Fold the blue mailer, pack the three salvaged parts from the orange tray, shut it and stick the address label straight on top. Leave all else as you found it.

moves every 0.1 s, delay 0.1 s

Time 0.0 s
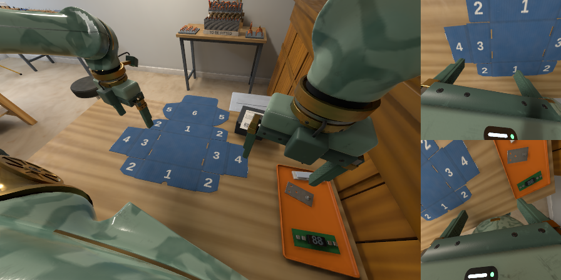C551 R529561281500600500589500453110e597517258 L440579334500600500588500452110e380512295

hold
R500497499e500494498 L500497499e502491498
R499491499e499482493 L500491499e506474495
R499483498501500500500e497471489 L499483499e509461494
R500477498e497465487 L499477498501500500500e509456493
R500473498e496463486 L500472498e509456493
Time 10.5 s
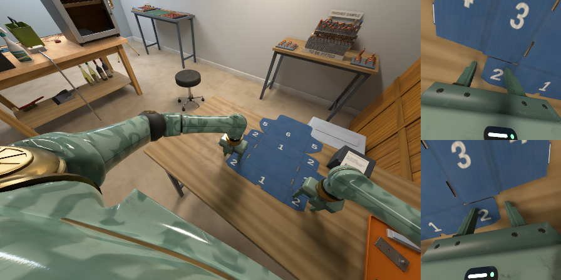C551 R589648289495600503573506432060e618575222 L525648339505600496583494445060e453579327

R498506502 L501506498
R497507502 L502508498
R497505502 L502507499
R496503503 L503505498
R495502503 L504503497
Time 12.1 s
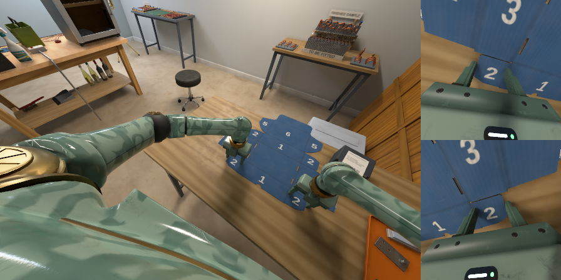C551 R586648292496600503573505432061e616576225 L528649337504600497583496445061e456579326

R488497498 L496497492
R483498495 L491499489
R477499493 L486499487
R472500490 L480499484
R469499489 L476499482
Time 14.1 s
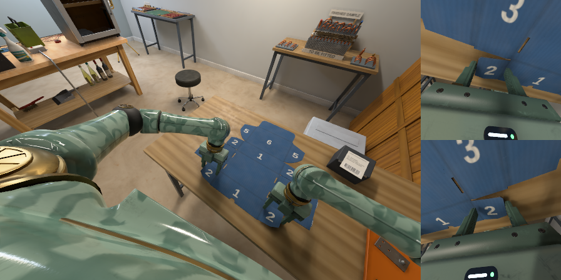C551 R555644278480596480573502431062e612578232 L499645322486596475584499446062e436575329

R487481509501501503492 L512482489497500498492
R485481509506498506500 L513482487496502492500
R483483510512496510487 L514483486493504486485
R482488512514498511500 L516487486493502484500
R481488514513502509492 L518488485494498485492
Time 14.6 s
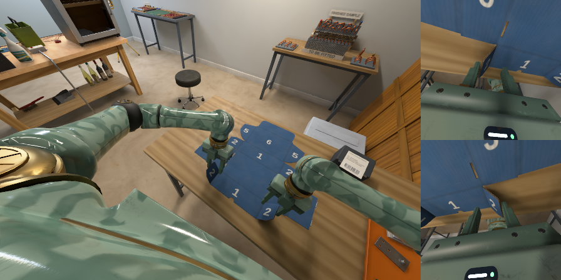C551 R550636281473595484575511434046e612576235 L503636318492595470582489443046e437572331

R480493514512503507500 L519494484496497487500
R480500514511503506496 L520500485497497489496
R481508514508502504500 L520507484498498491500
R481512514505501503500 L518512485499499493500
R483516513503501502500 L515516487
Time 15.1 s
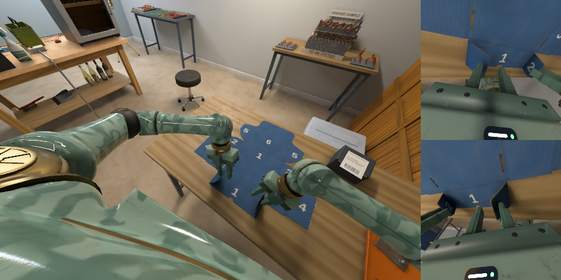C551 R539635290461592505570533436034e610581232 L514635309514592463578467448034e434577328

R486519510 L513518490
R491518506 L510518492
R495515503 L506516495
R498508501
R500499499 L499498500
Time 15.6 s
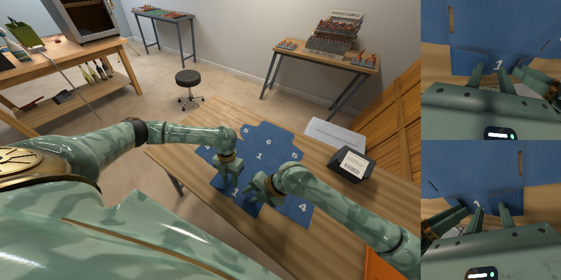C551 R534643294460591507569535436034e604587235 L520644305516591463578465448034e439583324

R506482495 L493482505
R513468491 L487468510
R520463485499499498500 L480463515501500501500
R524466481498499497525e522478489 L476466518502500503526
R522478487497499497500e515484491 L482478518502501504500
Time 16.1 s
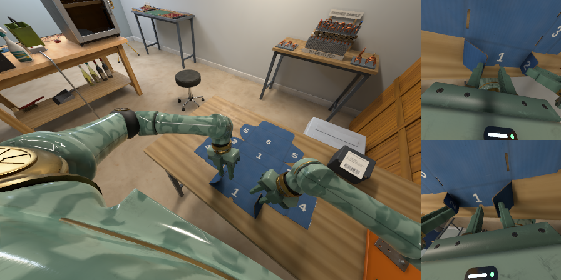C551 R539633290461592507569534437034e610581233 L515633309516592463578466448034e434577328

R519490496497499497500 L491490518502501503500
R525496503497499496500 L497496525503501503500
R533499507497499493500 L498499533506501504500e508495504
R542502511499499491500 L501502542509501504500e512496504
R546505515500499489500 L503505548510501503500e515498503
